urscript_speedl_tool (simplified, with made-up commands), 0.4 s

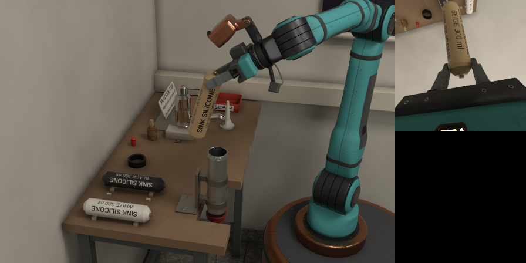R 37 497 1168, -83 53 18, -22 0 -98, 45. Camera 891, 0 48 88, 100 0 0

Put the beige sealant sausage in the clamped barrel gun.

speedl(in_tool([0.007, -0.002, -0.010, 0.00, -0.02, 0.00]), a=5)
rq_move(158)
